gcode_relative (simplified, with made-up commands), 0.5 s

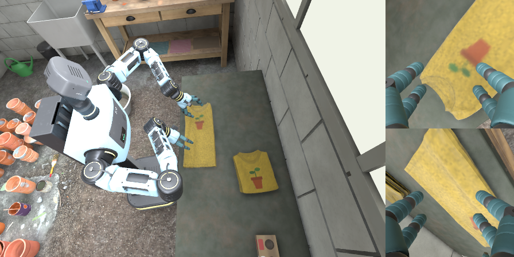R 387 -41 905, 54 -7 -84, -55 73 -42, 69, tips 18 -43 131, 19 43 131, -19 42 132, -19 -43 131. L 475 159 915, 52 -9 -85, -75 -53 -40, 69, tips 18 43 131, 19 -43 131, -19 -43 131, -19 42 131. Base. Camera 466 -496 1805, -2 51 -86, 98 -14 -11

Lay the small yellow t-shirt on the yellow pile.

T1 G91 G1 X9.0 Y28.1 Z-0.2 A8.3 B-3.2 C-12.8 S71.3
T2 G91 G1 X26.3 Y-31.8 Z0.6 A-8.1 B0.3 C12.8 S71.2
